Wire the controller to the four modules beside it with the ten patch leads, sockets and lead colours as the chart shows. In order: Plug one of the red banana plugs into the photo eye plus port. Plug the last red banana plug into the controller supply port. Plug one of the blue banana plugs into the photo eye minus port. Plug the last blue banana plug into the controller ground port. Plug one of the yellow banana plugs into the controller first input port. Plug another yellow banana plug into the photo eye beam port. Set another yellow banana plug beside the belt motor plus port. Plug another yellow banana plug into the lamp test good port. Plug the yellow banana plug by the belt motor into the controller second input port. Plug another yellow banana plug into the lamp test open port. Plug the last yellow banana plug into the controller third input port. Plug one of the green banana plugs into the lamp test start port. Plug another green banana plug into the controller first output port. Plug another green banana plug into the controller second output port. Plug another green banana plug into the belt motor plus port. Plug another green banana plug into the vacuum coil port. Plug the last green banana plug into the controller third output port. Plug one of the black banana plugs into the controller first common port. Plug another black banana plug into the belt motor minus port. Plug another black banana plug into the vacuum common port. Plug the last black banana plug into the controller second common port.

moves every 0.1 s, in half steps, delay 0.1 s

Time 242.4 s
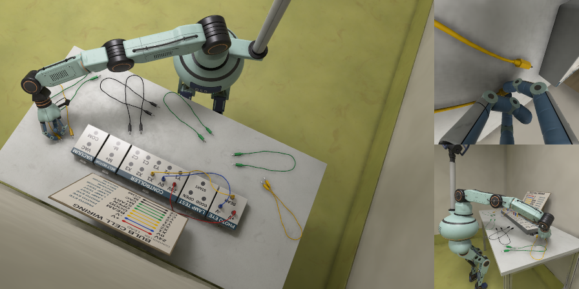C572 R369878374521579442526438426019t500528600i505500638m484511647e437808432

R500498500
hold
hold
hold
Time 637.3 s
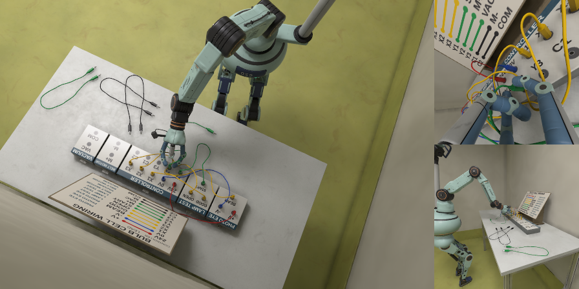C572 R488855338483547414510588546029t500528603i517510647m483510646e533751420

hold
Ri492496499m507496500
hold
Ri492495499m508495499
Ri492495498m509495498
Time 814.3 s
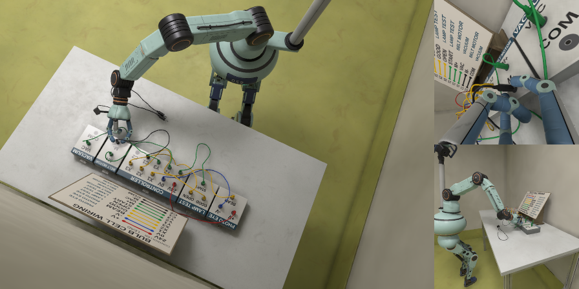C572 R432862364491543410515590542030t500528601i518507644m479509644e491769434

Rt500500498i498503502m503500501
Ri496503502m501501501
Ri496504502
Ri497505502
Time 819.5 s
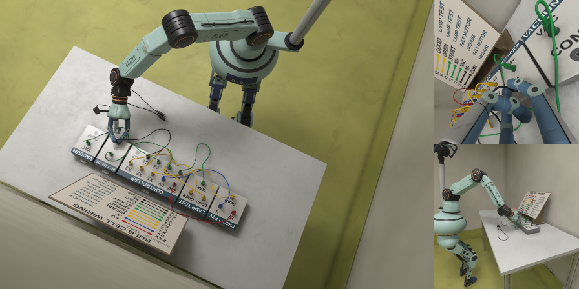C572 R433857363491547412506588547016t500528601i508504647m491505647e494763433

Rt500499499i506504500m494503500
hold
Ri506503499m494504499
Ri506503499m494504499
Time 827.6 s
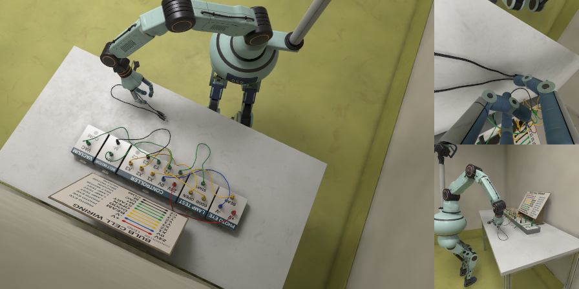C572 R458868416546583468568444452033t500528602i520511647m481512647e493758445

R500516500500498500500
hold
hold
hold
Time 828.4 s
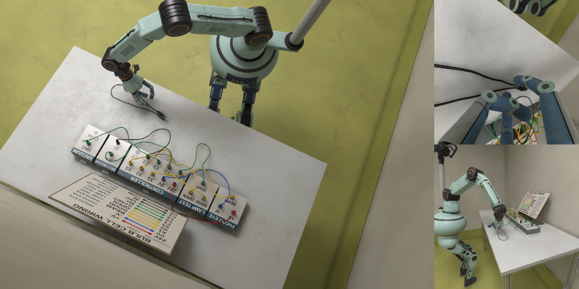C572 R459875417547583470569444454033t500528602i520511647m481512647e490762444

R501518499
R504512499
R520506497
R537504494m499499500
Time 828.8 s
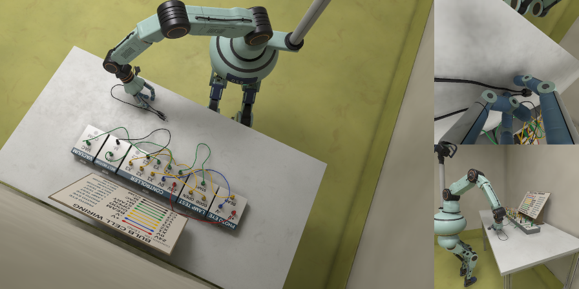C572 R459879417547583470569444454033t500528603i520511647m481512647e489765444

R548502491
R551502491i501500501m497498501
R548502491501500499500m497498501
R544502492m497498502
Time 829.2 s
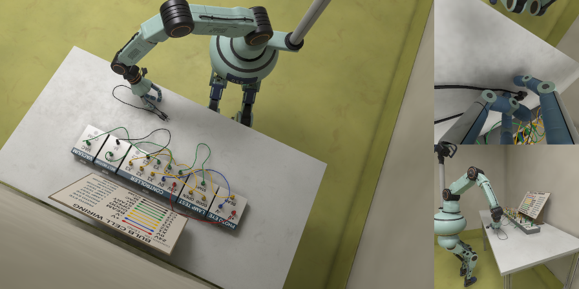C572 R469879416547583469569444454033t500528602i520511647m480511646e493759441

R541502492m497499502
R540502494m498500502
R538502498m500501502
R533500501m502502501
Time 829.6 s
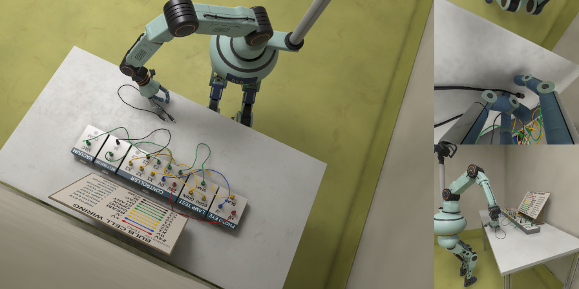C572 R476879414547583469569444454035t500528602i520512647m478511647e496756440

R517496497i499500499m504502499
R501488490m505500497
R490476485m502499498
R486470480m499499499
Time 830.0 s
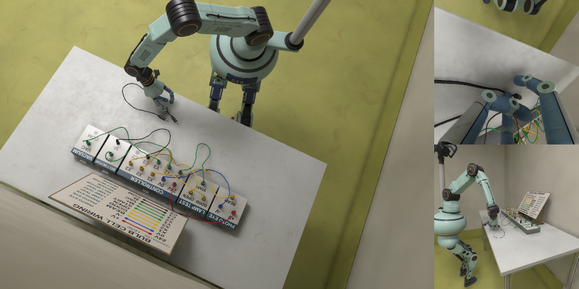C572 R480878414547583470569444454033t500528602i519511647m482513647e498753439

R484470465
R484474451m498500501
R484482445
R485488449
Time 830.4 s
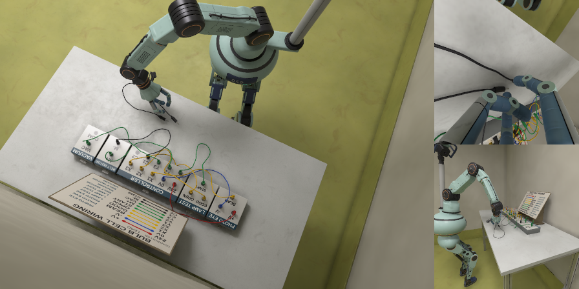C572 R477871406547583470569444454033t500528602i519511646m481512646e500752436

R491494469
hold
hold
hold
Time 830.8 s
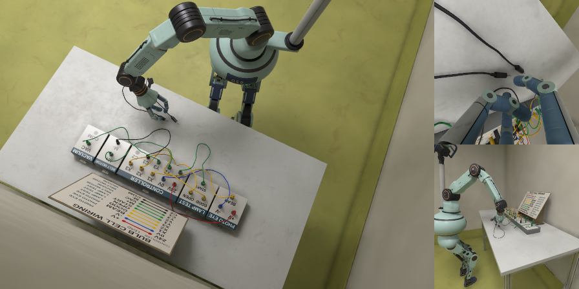C572 R475869399547583470569444454033t500528603i519511646m480512647e501753433

hold
R497522500500490500500
R494544500500482500500
R494546497500486500500
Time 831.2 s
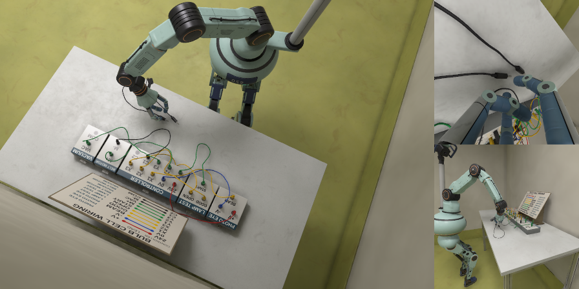C572 R475871399548583471570444456033t500528602i519511646m480512647e500755433

R496534499
R499518501
hold
R500500500
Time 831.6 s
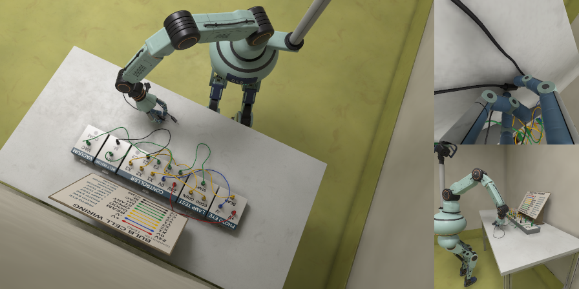C572 R474879399550583474573444461033t500528603i519511646m480512647e497761431

hold
Ri494496501m507495500
Ri487492494m513492494
Ri487492493m513492493
Ri487493493m513492493
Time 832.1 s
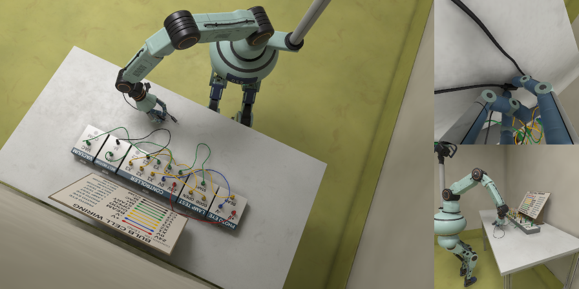C572 R474879399550583474573444461025t500528602i514508646m485509646e497761431

Ri487494492m513493492
Ri486496492m513494492
hold
Rt500499497m513497493
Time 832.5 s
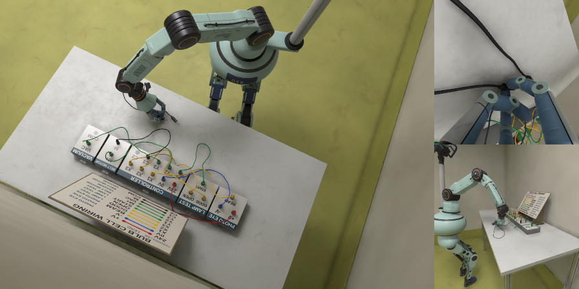C572 R474879399550583474573444461018t500528603i511503642m489504643e497761431

hold
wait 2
R500482500
R500460500
R500444500
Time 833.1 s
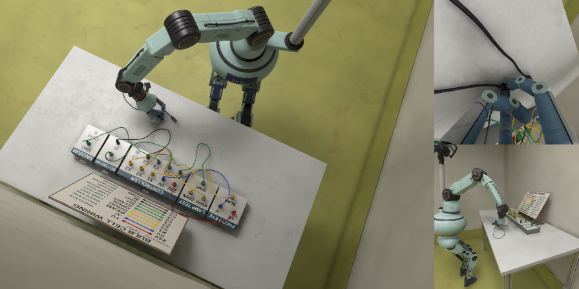C572 R474877399550583474573444461017t500527600i511502642m489503643e497760431

R500442500
R499462499
hold
hold
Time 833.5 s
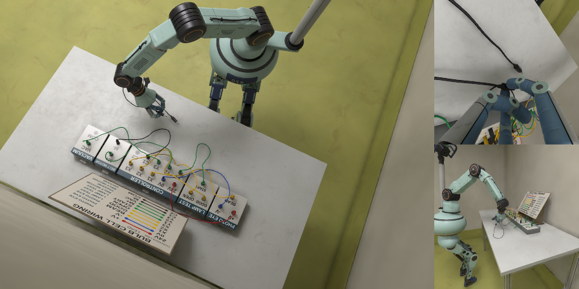C572 R474866399550583474573444461017t500527600i510502642m489503643e501753433

hold
R493492499503516497500
R486486497508532494500
R484484496510536493500
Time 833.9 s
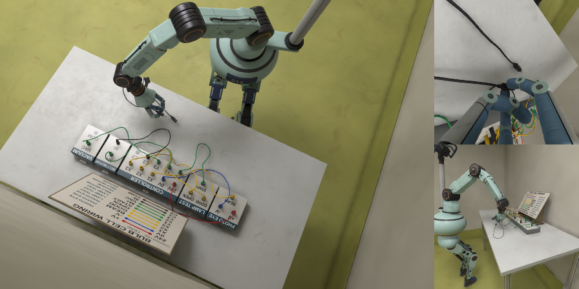C572 R473865398549583472568444454017t500527599i510502642m489503643e501752434

R484484496510536493500
R484484496510536493500
R484484496508536491500
R484486496508536491500
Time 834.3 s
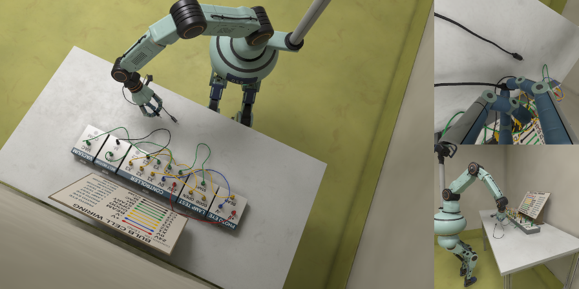C572 R470862398545582466552444435017t500527599i510502642m489503643e501750435

R484486496508536491500
R484486496507536490500
R486488497508536489500
R483488497508536489500
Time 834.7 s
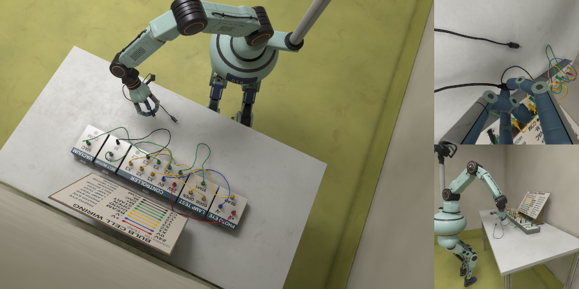C572 R466859396541581459528446421017t500527600i510502642m489503643e502749437

R483488497506534489500
R484490499507534487500
R484490499507534487500
R483490497505536486500
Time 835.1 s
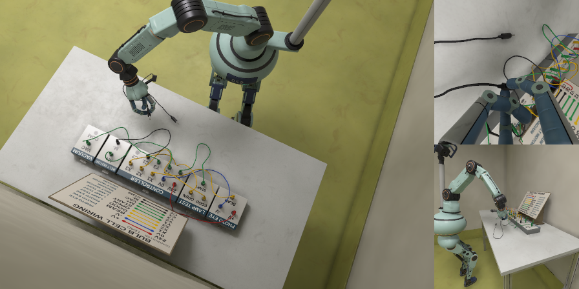C572 R462856396537580453500449414017t500527599i510502642m489503643e502748439

R484490499505534486500
R484490499505534486500
R484492499505534486500
R484492499504534484500
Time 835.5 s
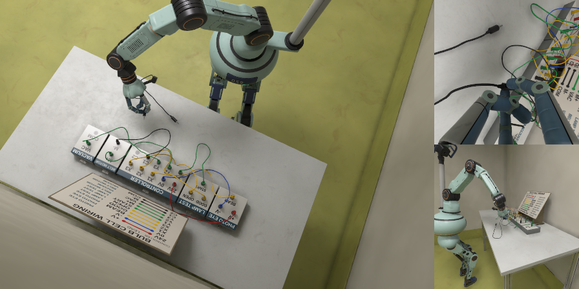C572 R459854395532579447472455415017t500527600i510502642m489503643e502747441

R484492499504534484500
R484492499504534484500
R484492499504534482500
R483492500504534482500
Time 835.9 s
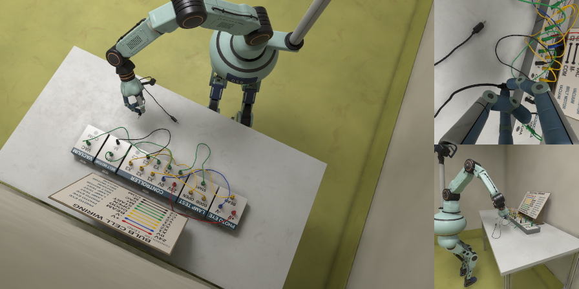C572 R455852395527577442446463425017t500527599i510502642m489503643e502746442

R483494500503534483500
R484494499503534483500
R484494499501532482500
R483494500503532480500
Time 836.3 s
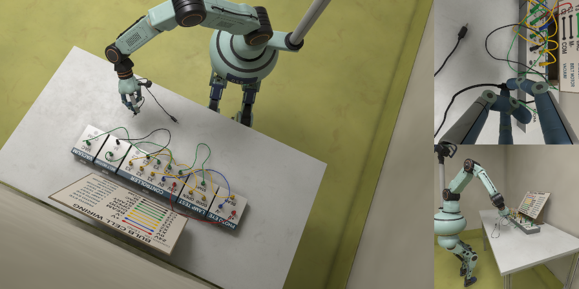C572 R451851395523575438424474441017t500527599i510502642m489503643e501746444

R483496500503532480500
R483496500501532482500
R483496500500532480500
R483496500501532479500
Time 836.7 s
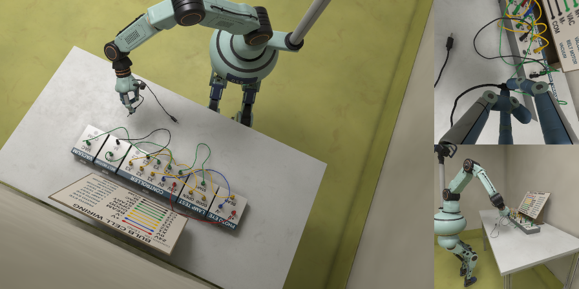C572 R447849394517572433407489464017t500527600i510502642m489503643e500747445

R483498500501532479500
R483498500500532480500
R483498503500532480500
R483498503500532477500
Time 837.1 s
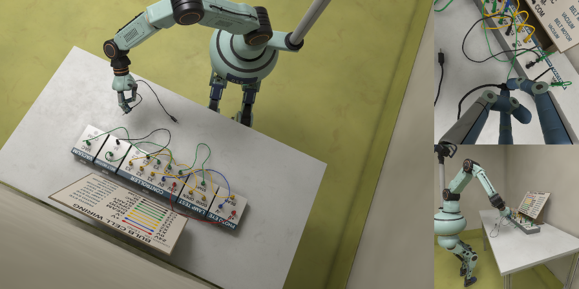C572 R443848394512570430401505488017t500527599i510502642m489503643e499747446

R482498502500530477500
R482498502498530479500
R482498502497530477500
R483498500497530477500
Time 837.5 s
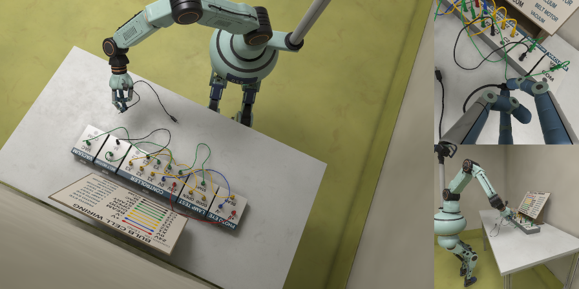C572 R439848395508568427402520508017t500527600i510502642m489503643e499748447

R483498500497530477500
R482500502497530477500
R482500502497530477500
R482500502497530477500
